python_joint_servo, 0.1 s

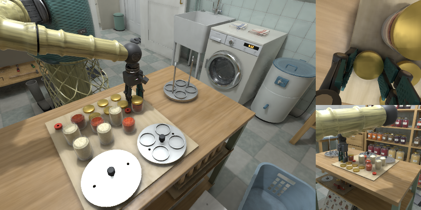R joints 103 39 65 109 94 71 -97, 699 -118 30, 0 0 -100, -28 -96 0, 50. Torso joints 630. Base. Camera 1171 -624 565, -41 64 -65, 82 57 3
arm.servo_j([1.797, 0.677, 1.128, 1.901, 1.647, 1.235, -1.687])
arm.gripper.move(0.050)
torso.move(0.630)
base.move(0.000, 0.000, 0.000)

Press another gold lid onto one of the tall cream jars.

arm.servo_j([1.799, 0.676, 1.129, 1.900, 1.649, 1.237, -1.687])
arm.gripper.move(0.043)
